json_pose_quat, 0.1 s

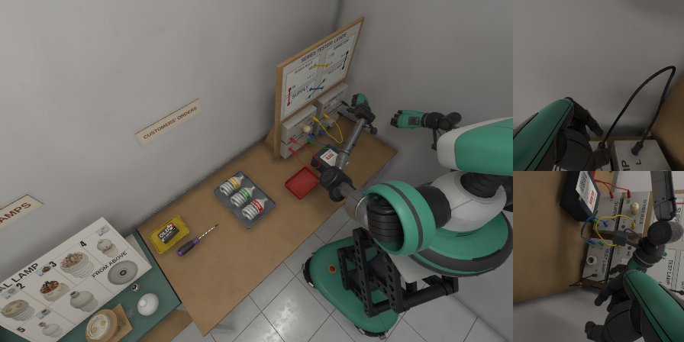R 482 -212 204, 69 -32 -65, 35 93 -8, 14, tips 15 26 124, 15 67 126, 7 44 74, -10 40 66, -21 39 59. L 664 -83 172, 71 17 -69, -42 89 -20, 9, tips 15 -30 125, 15 -64 125, 6 -43 73, -10 -40 66, -21 -39 59. Base. Camera -120 605 1053, 54 -12 -84, -28 -96 -4
{"right": {"position": [0.482, -0.212, 0.204], "rotation": [0.403, 0.146, 0.896, -0.112], "gripper": 0.014, "thumb": [0.015, 0.026, 0.124], "index": [0.015, 0.067, 0.126], "middle": [0.007, 0.044, 0.074], "ring": [-0.010, 0.040, 0.066], "little": [-0.021, 0.039, 0.059]}, "left": {"position": [0.664, -0.083, 0.172], "rotation": [0.397, -0.239, 0.886, -0.008], "gripper": 0.009, "thumb": [0.015, -0.030, 0.125], "index": [0.015, -0.064, 0.125], "middle": [0.006, -0.043, 0.073], "ring": [-0.010, -0.040, 0.066], "little": [-0.021, -0.039, 0.059]}, "base": [0.000, 0.000, 0.000]}

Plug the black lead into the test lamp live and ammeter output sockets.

{"right": {"gripper": 0.015, "thumb": [0.015, 0.027, 0.124], "index": [0.015, 0.068, 0.125], "ring": [-0.010, 0.041, 0.065]}, "left": {"position": [0.661, -0.074, 0.164], "rotation": [0.387, -0.231, 0.893, -0.015], "index": [0.015, -0.064, 0.126], "middle": [0.006, -0.043, 0.074], "ring": [-0.010, -0.040, 0.065], "little": [-0.022, -0.039, 0.059]}}
